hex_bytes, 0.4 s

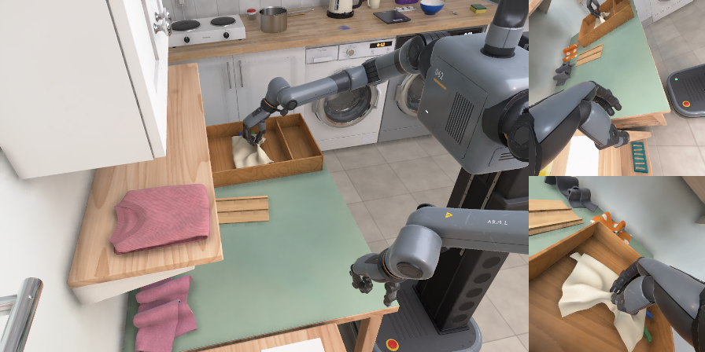R -70 805 1173, 1 100 0, -98 2 -17, 0, tips 17 45 121, 24 57 124, 6 57 123, -13 54 121. L 216 736 465, 12 98 -17, 57 -21 -80, 43, tips 17 -17 124, 26 -77 125, 6 -76 125, -13 -40 67. Base. Camera 1699, -3 64 77, 100 5 0

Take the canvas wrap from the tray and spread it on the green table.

7F391C6BA8447FA7FFFFF8008008008008008008008008008007F18008008008008008008008EA800800800800800800800800800800800800800800800
